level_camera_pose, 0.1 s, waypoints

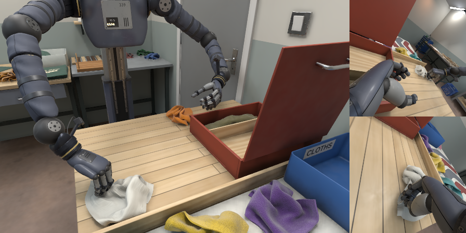R -219 490 484, 2 100 -1, 99 -2 -15, 0, tips 15 46 120, 26 50 123, 4 54 124, -12 52 122, -28 54 110. L 102 339 817, -86 31 -40, -42 0 91, 51, tips 15 -14 124, 21 -80 125, 4 -80 125, -12 -81 122, -28 -83 109. Base. Camera 1304, 0 46 89, 100 -1 0
R445623371502600499599498485000t500500500i500500500m500500500r500500500l500500500 L525585454414531460458500591051t500500500i500500500m500500500r500500500l500500500 B500500500

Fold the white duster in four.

R445624372503600500599497485000t504522488i494487494m500493496r500498500l500499500 L526585454414531460458500591051 B500500499
